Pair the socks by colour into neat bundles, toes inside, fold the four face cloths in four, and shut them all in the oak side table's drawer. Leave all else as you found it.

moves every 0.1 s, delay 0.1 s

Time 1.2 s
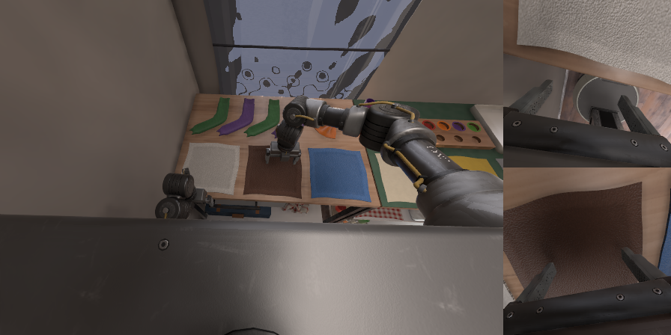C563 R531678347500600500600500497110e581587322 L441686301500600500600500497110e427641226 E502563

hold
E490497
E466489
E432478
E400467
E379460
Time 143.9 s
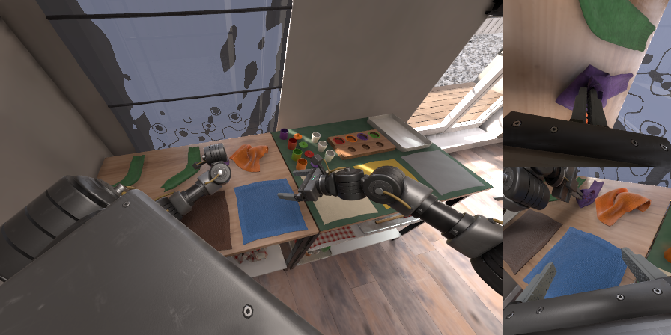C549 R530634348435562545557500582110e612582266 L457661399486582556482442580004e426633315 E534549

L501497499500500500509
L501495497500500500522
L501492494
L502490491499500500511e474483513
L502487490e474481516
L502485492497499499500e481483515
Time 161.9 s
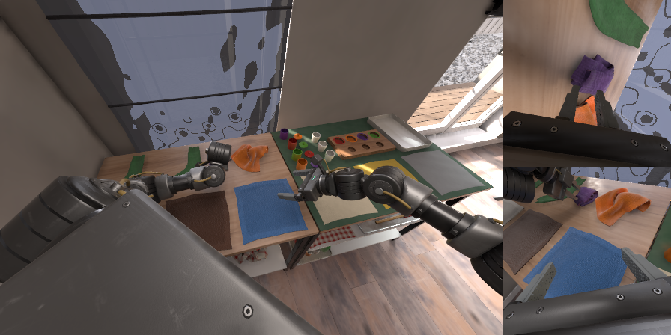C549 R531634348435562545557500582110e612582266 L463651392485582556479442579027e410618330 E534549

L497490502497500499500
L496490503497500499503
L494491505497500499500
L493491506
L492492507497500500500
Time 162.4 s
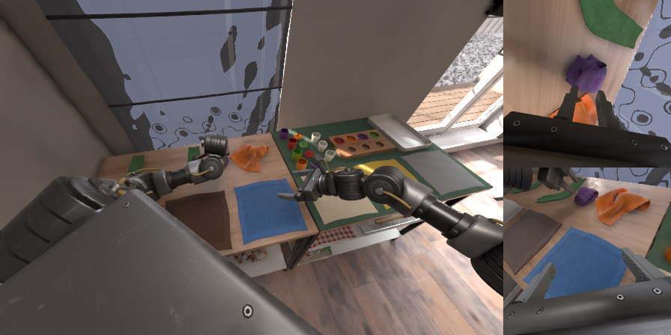C549 R530634348435562545557500582110e612582266 L460646394487585551478447582030e411617331 E534549

L491492509497500500500
L491493510497500499500
L491494510498500499503
L491495509498500499500
L491496509498500500500
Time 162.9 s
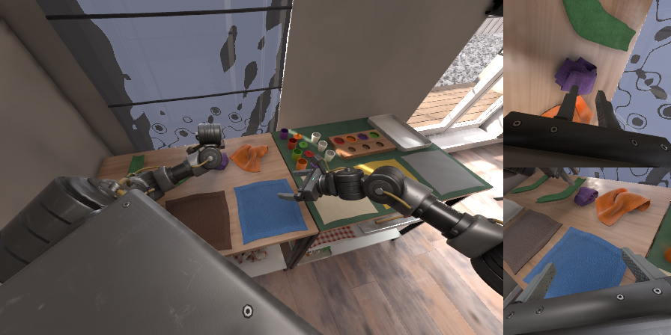C549 R530634348435562545557500582110e612582266 L456642399488587548478451584030e413618331 E534549

L493497507
L495498505499500500500
hold
hold
hold
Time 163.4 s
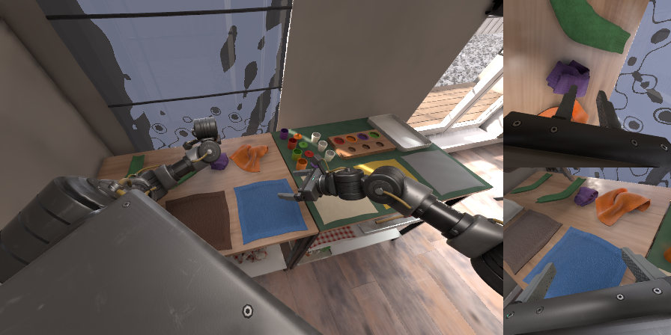C549 R530634348435562545557500582110e612582266 L453641401488588546478453585033e415618332 E534549

L494498501
L488496502499500500500
L479495504498499500500e497505493
L471494505498499500500e497507491
L462493505497500500500
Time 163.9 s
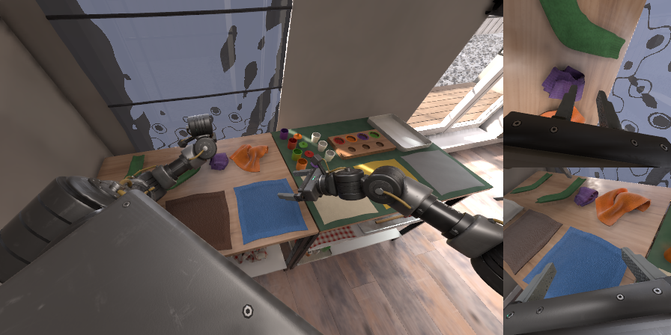C549 R530634348435562545557500582110e612582266 L445639403488589544477455586033e413620329 E534549

L456490506497500501500
L453491507497499501500
L453492507497499501500
L453493506497499500500
L453493505497500500500
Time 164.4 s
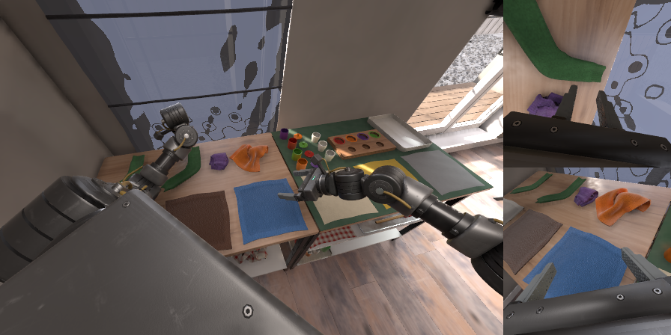C549 R531634348435562545557500582110e612582266 L422635406488591539477459588033e409618328 E534549

L453495505497500501500
L453496505496500501500
L453497504496500500500
L453498503495500500500
L453499503495500500500
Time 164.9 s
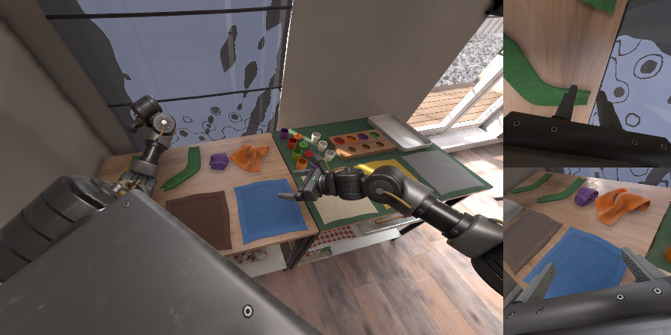C549 R530634348435562545557500582110e612582266 L398634409488594532477466591033e408616330 E534549

L452498503495500500500
L452498503496500500500
L452498503496501501500
L453498502495501501500
L453499501495500500500
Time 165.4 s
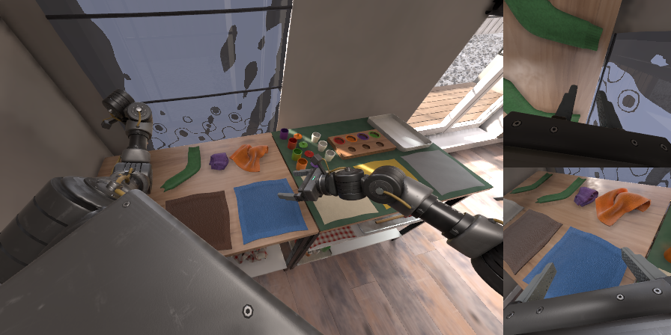C549 R530634348435562545557500582110e612582266 L373633410489597524478474594033e407608337 E534549

L458499501496500500500
L464499501497501501500
L474498501498500501500
L482498500498500501500
L491499500
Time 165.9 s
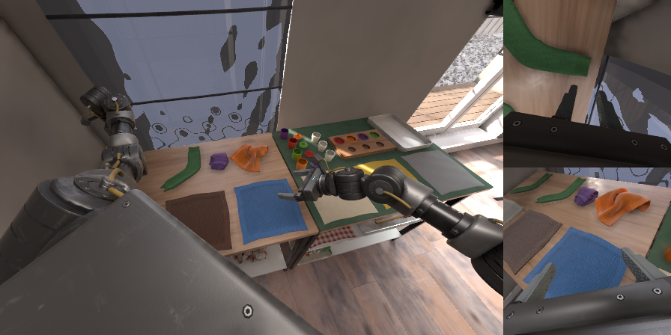C549 R531634348435562545557500582110e612582266 L357633411490598518479480596033e404598343 E534549

hold
hold
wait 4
L501499499
hold
hold
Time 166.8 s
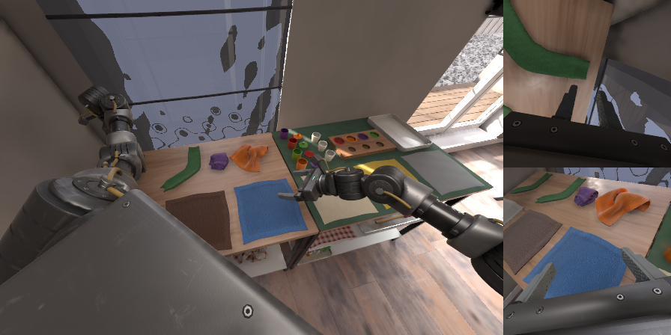C549 R530634348435562545557500582110e612582266 L356633411489598518479480596033e404597343 E534549

L500500500
hold
R500502500 L500502500
R500507500e500507500 L500507500e500507500
R500516499e500516500 L500515500e500516500
R501524500e500523499 L500523500e500523500
R501528500e499526499 L500528500e502525500
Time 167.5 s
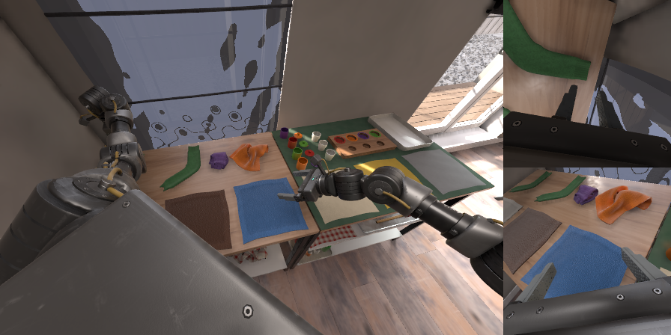C549 R530635348435562545557500582110e612584266 L356633411489598518479480596033e404599343 E534549

R500525500e499524500 L500526500e501523500
R500522499e500523500 L500522500e501522500
R500520500e500522500 L500520500e500521500
R500521500e500521500 L500520499e500521500
R500521500e500520500 L500520500e500521500
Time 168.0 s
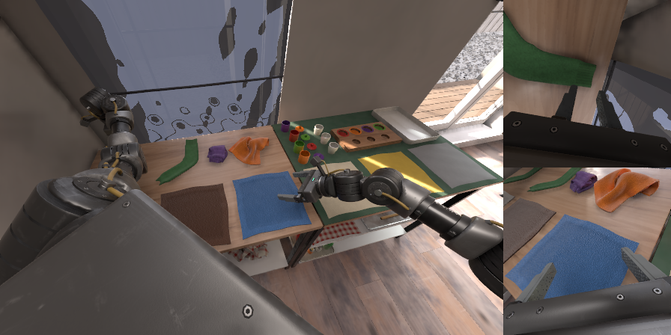C549 R531636348435562545557500582110e611585266 L356635411489598518479480596033e404599343 E534549

R500519500e501519500 L500518500e499520500
R500513500e502516501 L500513500e498518500
hold
hold
L500499499
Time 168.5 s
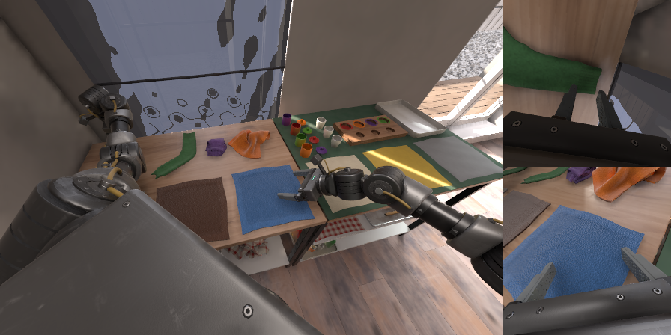C549 R531634348435562545557500582110e612582266 L356633411489598518479480596033e403597343 E534549

hold
hold
L499502500499500499500
L498504500497499498500
L496507501493499496500
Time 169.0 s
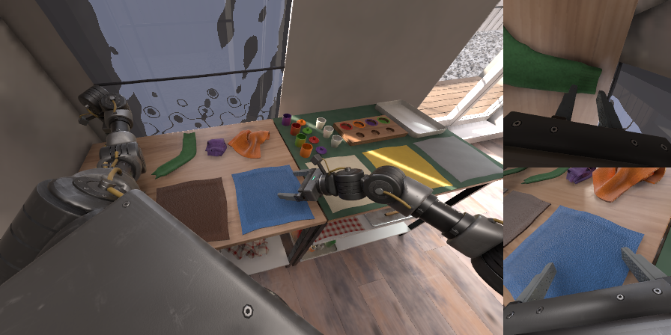C549 R531634348435562545557500582110e612582266 L356633411490598517479481596033e403596344 E534549

L495509501491499494500
L495510501490499494500
L496511499491499494500
L498511499494500496500
L499511500
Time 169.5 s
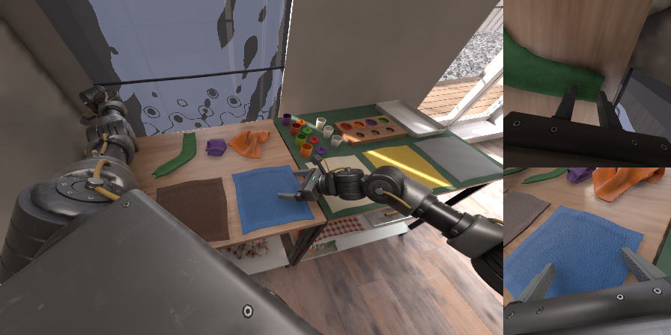C549 R530634348435562545557500582110e612582266 L354639411500600501476499597033e400577350 E534549

L500510501
L500507500
hold
L500501500500500500497
L500500500500500500508
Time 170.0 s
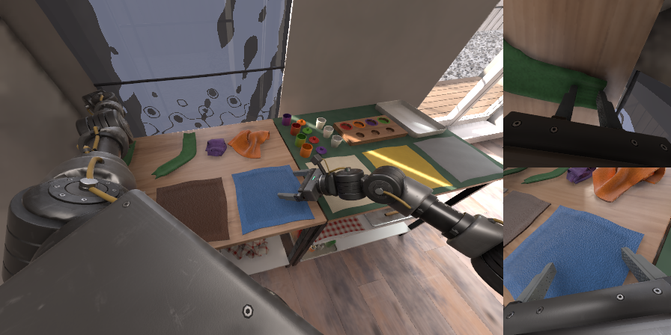C549 R531634348435562545557500582110e612582266 L354642411500600500476500597033e399576350 E534549

hold
hold
hold
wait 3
L500501500
hold
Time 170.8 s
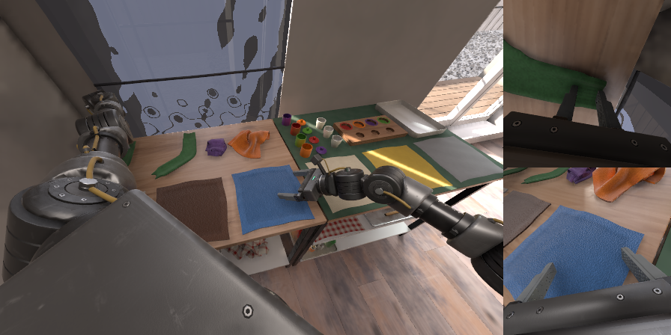C549 R531634348435562545557500582110e612582266 L354642411500600500476500597031e399576350 E534549

hold
hold
L500501500
hold
L500501500
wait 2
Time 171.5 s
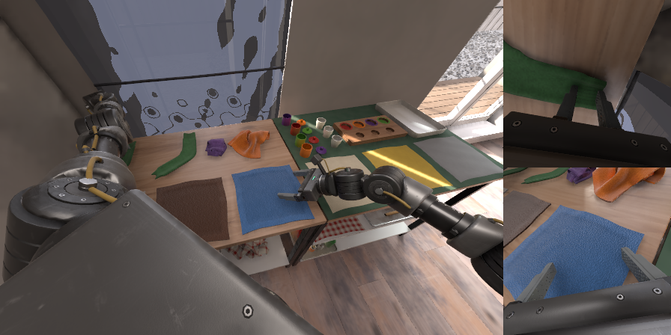C549 R530634348435562545557500582110e612582266 L353643411500600500476500597031e399576351 E534549

L500502500
hold
hold
R500500500 L500503500
L500504500
hold
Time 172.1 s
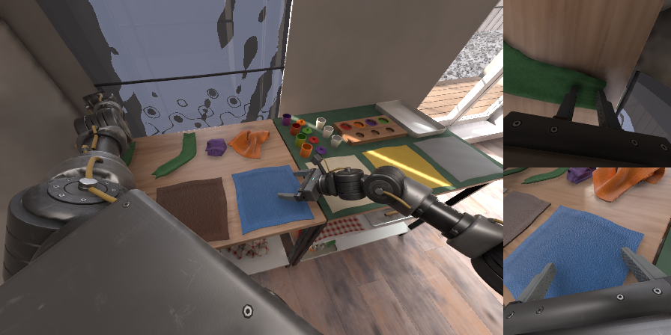C549 R530634348435561545557500582110e612582267 L353643411500600500476500597031e399575351 E534549

hold
hold
L500504500500500500491
hold
L500504500500500500490
hold
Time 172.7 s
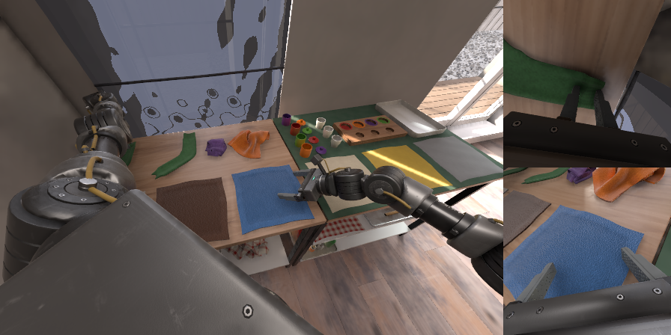C549 R530634348435561545557500582110e612582267 L353643411500600501476499597022e399576351 E534549

L501504499499500500504
hold
L501504499499500500497
hold
hold
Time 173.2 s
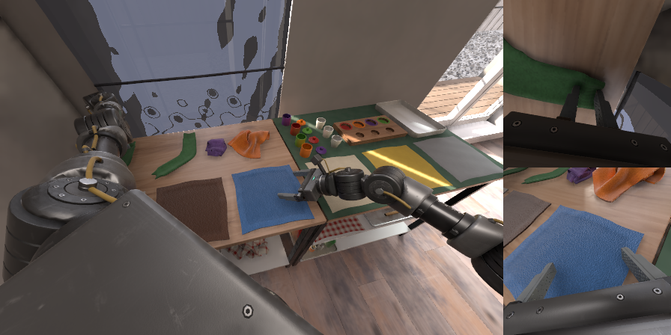C549 R530634348435561545557500582110e612582267 L353643411500600500476500597019e399576351 E534549

hold
L500504500500500499491
L500504500500500499491
L501504499500500500495
L501504499500500500495
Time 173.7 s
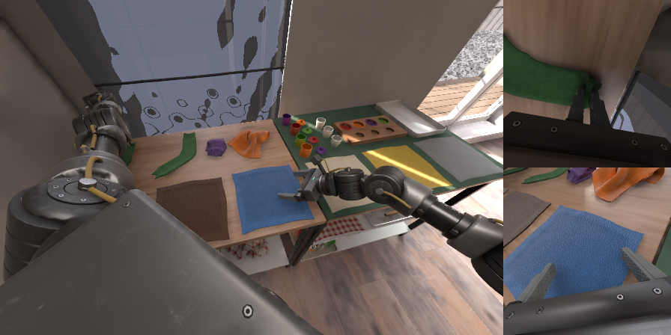C549 R530634348435561545557500582110e612582267 L353643411500600501476499597004e399576351 E534549

L501504500
hold
L501504500499500500500
hold
hold
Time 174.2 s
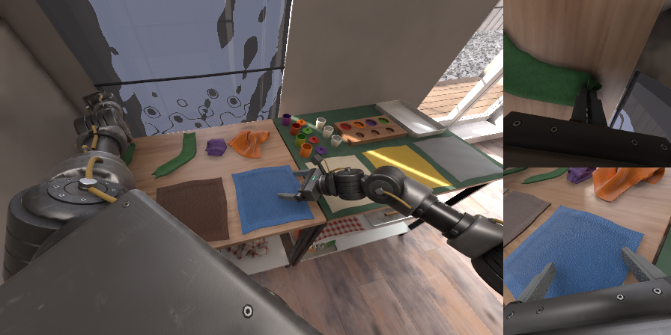C549 R530634348435561545557500582110e612582267 L353643411500600500476500597004e399575351 E534549

hold
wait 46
L500500498501500501500
L501496496503501502500e512521500
L503490493507502504500e515535496
L506484490509503506500
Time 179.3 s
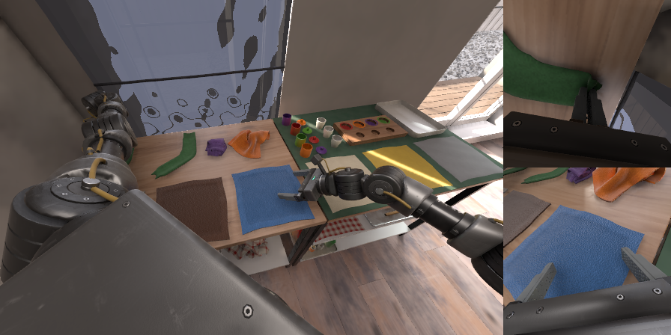C549 R531634347435562545557500582110e612582266 L354641409497600505477494597004e403583350 E534549

L507482487510504507500
L507482487511505507500
L507483487511505507500
L508484487510506507500
L508488489507505505500e489523472
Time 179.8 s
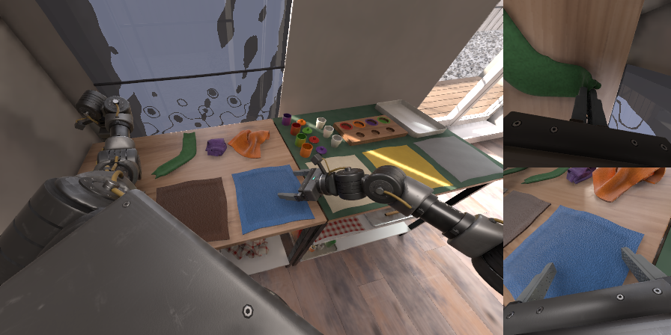C549 R531634348435562545557500582110e612582266 L357632403486596525487473596004e400603337 E534549

L506492492505503503500
L503496495
hold
hold
hold
R500499500 L500499500
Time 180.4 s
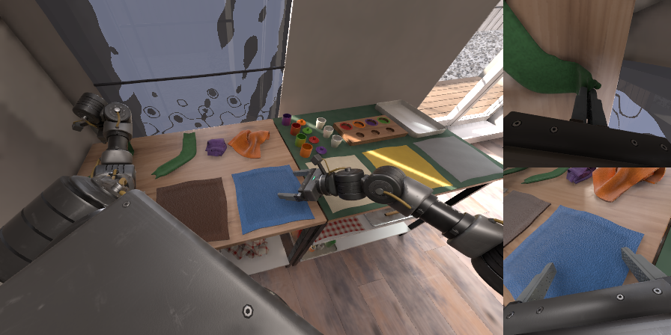C549 R531634348435562545557500582110e612582266 L358630401484594529490469595004e398607331 E534549

R500495500e500496500 L500495500e500496499
R500490500e500491500 L500490500500500501500e500491499
R500485499e500485500 L500485499e501485499
R500481499e500481500 L500481499e501481500
R500477499e500477500 L500476499e499478500
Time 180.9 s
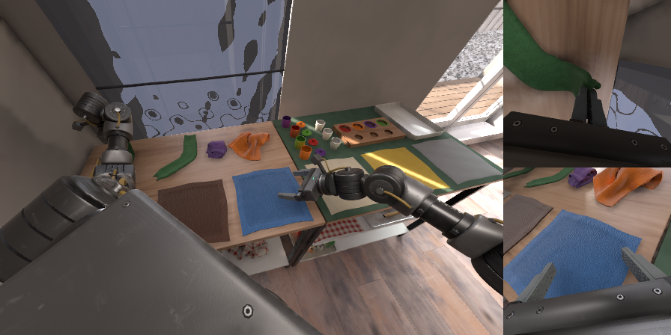C549 R530634348435562545557500582110e612582266 L358630401483594529491469595004e398607331 E534549

R500473500e501475500 L500472500e497475500
R501472500e501474500 L500471500e497475500
R501475500e500476500 L501475500e499476500
R500477500e500477500 L501477500e500477500
R500478500e500478500 L500478500e500478500
